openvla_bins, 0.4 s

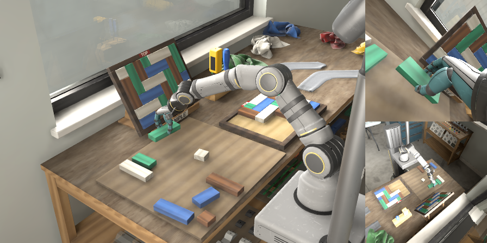R -67 28 1637, 2 85 53, -71 -36 60, 36, tips 13 15 104, 17 64 105, 3 64 105. Base. Camera 959, -3 -85 -52

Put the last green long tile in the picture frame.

174 112 151 140 174 163 69 128 128 128 128 128 128 128 128 128 128 128 128
